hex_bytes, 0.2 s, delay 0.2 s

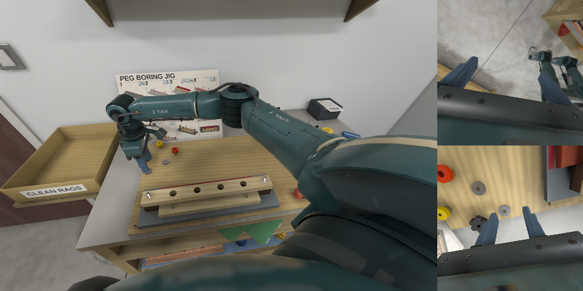R -248 431 389, 0 100 0, 16 -1 -99, 44. L -558 218 -189, 0 100 0, 81 0 59, 110. Base. Head -36 42. Camera 507, 0 67 74, 100 0 0

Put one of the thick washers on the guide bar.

800800800800800800989800800800800800800000800800800800800
